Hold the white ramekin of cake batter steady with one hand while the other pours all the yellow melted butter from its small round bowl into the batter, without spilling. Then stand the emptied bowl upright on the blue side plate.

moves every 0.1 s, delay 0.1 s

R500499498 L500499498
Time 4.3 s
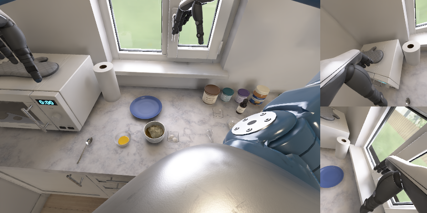C547 R532567430499600500435500576136t521485675i530648677m506649678r482650673l460647646e637524337 L391564358500600500565500424137t522515675i530351677m506351678r482350673l460353646e346536246

hold
Li501500500m501500500r500515502l500503502
Li503500500m502500500r500559491l503534510
Li503500500m503500500r502583458l509576494
Lr504567425l510584453
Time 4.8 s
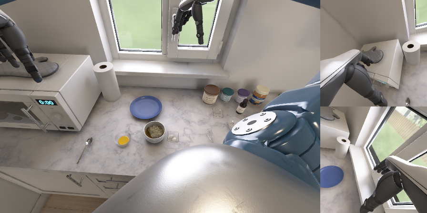C547 R532567430499600500435500576136t521485675i530648677m506649678r482650673l460647646e637524337 L391564358500600500565500424137t522516675i533352677m508351678r483415658l465397655e347536246

Lr503529441l506549436
Li501500500r501505473l502512454
Ll500496483
Lr500500497l501499496
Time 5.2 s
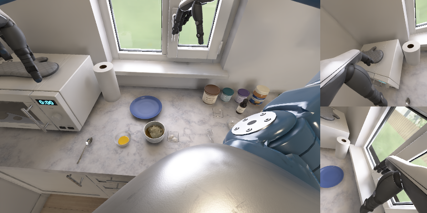C547 R532567430499600500435500576136t521485675i530648677m506649678r482650673l460647646e637524337 L391564358500600500565500424137t521516675i534352677m509351678r486444599l470445589e347536246

Lr500500497l501500497
Ri501500500m501500500r500485502l500497502 Lr500500497l500500497
Ri503500500m502500500r501441491l502469509 Lr500500497l500500497
Rm503500500r502417458l509424494 Lr500499498l500500498
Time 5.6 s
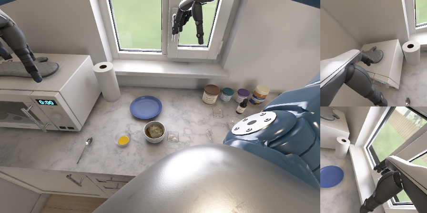C547 R532567430499600500435500576136t521485675i531648677m507649678r482623674l461636651e637524337 L391564358500600500565500424137t521516675i534352677m509351678r486444596l470445586e347536246

Ri502501500r503433425l510416454 Ll500500499
Rr502472437l506450436 Lr500499499
Rl501488453
Rr501500493l500502480
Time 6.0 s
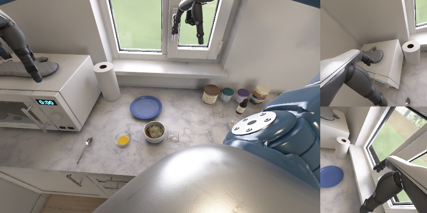C547 R532567430499600500435500576136t521484675i533648677m509649678r485557596l469554592e637524337 L391564358500600500565500424137t521516675i534352677m509351678r486443594l470445585e347536246

Ri501500500r500500497l501501494 Li500502501
R500501494500500501500t500501500m500499500l501500497 L502501497501501499500t500496501i500507501m500504500
R500506489498501503500l501500498 L505506496502502497500t500493502i500510501m500507500
R500514479496502505500 L511514493503503495500t500491501i500510500m500510500
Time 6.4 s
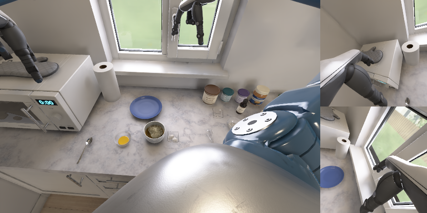C547 R532568428497600499435499576136t521485675i534647678m509649678r486557594l470555585e638523335 L392566358502600501564500423134t522512676i534360678m509355678r486443594l470445585e346537245

R499523469494502508500 L516523491504505492500t500490500i500504499m500510500
R498529463494502510500 L520529490504507490500t500491500i500504500m500505500
R497532461493502510500 L521532490505508489500t500497500i500503500m500505500
R496534461492503510500 L521534490505508489500t500499500i500502500m500501500
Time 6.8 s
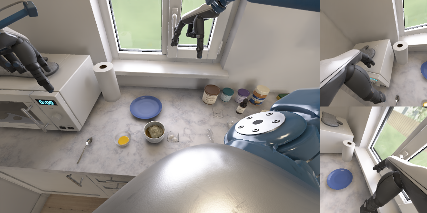C547 R530580414484598490438498578136t521485675i534647678m509648678r486557593l470555585e643519323 L401577355514599506556497417115t522501677i534366678m509364678r486443594l470445585e342550240

R495536462492503510500 L521536490505507489500t500495500i500503500m500503500r500500498l501500499e493536483
R494536463492502510500 L521537490505507489500t499499500i500501500r500499500l501500500e493536480
R493536464492502510500 L521538489505507489500t500498500i500501500m500502500
R492537464492503510500 L521539489505507489500t500502500i500499500r500500501
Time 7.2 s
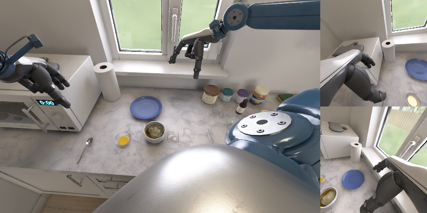C547 R526596398469593480441498581136t521485675i534646678m509648678r486557593l470555585e647519315 L411594351530595510546495411110t521499677i534368678m509367678r486443594l470445585e339566232

R491537465493503510500 L520538490505507489500t500501500
R490538465493502510500 L520539490505507489500
R490539466493502510500 L519541490505507489500e502538478
R488539468492502510500 L520542490505507489500
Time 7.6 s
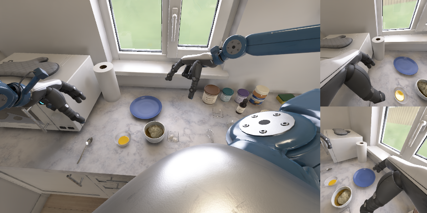C547 R521613384455585473445497583136t521485675i534646678m509648678r486557593l470555585e649522313 L421610348545588512535495407111t521500677i534368678m509367678r486443594l470445585e339583223

R487540470492503509500 L519543491505507489500
R486537473493502509500 L518540492505506490500
R487534476494502508500 L515537493505505491500
R488530479495502508500 L514534494504505491500
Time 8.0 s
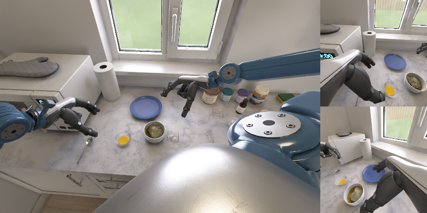C547 R515629372442574466448498585136t521485675i534646678m509648678r486557593l470555585e650533317 L429627345558580513525497403111t521500677i534368678m509367678r486443594l470445585e341598214

R489526483495502506500 L511529495504505492500e506520488
R490521488496502505500 L509524496503504494500
R491519489496501505500 L508521496503503495500
R493516491497501504500 L507518497503502495500
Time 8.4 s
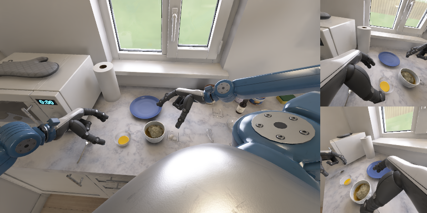C547 R509639366435566463450500587136t521485675i534646678m509648678r486557593l470555585e652547318 L434638344566574512518499402111t521500677i534368678m509367678r486443594l470445585e344605210

R494513492498501503500 L506514497502502496500
R496507494499501502500 L503508498
L501503498500500499500
R500499498
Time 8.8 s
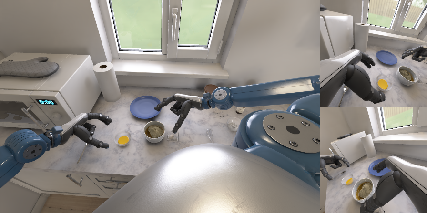C547 R507642364433563462451500587136t521485675i534646678m509648678r486557593l470555585e652554318 L436642343569571511516500401111t521500677i534368678m509367678r486443594l470445585e345608209

hold
L500499499
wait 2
R500498497 L500498498
hold
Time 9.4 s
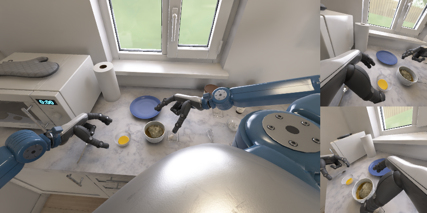C547 R507642364433563462451500587136t521485675i534646678m509648678r486557593l470555585e652553318 L436642343569571511516500401111t521500677i534368678m509367678r486443594l470445585e345608209

hold
hold
R496504497t500506501i500498500m500498500 L505505499t500499500i500502500m500502500
R491510494i500496500m500495500 L511511500t500496500i500505500m500505500
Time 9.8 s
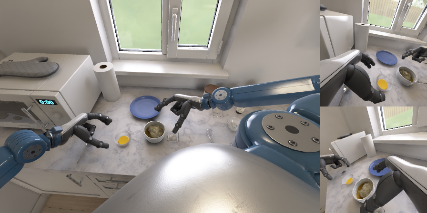C547 R507642364433563462451500587136t521486675i534646678m509648678r486557593l470555585e651553319 L436642343569571511516500401111t521500677i534368678m509368678r486443594l470445585e345608209

R485516491t500504501i500497500m500495500 L517518502m500505500
R482518490500499500500t500503501i500506498m500499500 L519521502t500496500
R482518489t500506502i500506499m500499501r500501498l500501498 L520521502501500500500t500498500i500502500r500500499
R483516489t500499500i500507498m500499500r500501500l500501500 L519518501t500492500i500505500m500504500r500499496l500499497
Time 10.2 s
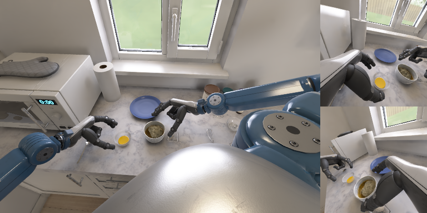C547 R501650361433563461450500586128t521492677i533639680m509644678r486557593l470555585e647557329 L443650344569571511516500401102t521495677i534372678m509373678r486443594l470445585e350616212

R485514489t500499500i500506498m500499500r500500501 L516516501t500499500i500501500m501500500r500500499l500499500
R488512490t500504501i500501500m500498500r500500499l501500499 L514514500i500498500m500499500r500500501l500500501
R492508493t500511502i500496501m500495500r500500496l501500496 L510509500e506506505
R495504496t500511502r500500496 L506505499i500499500
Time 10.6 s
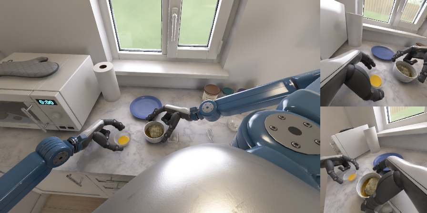C547 R495656357433563461450500586126t522495678i533645678m509642678r486557592l470556584e642558337 L450658345570571511516500401099t521493677i534373678m509373678r486443593l470444585e354621214

Ri500497501m500496500r500500496l501501496
R499500498t500488498i500502499m500504500r500500503l500500503
Rt500485497r500500503l500499504 L500498499
Rt500488497r500500503
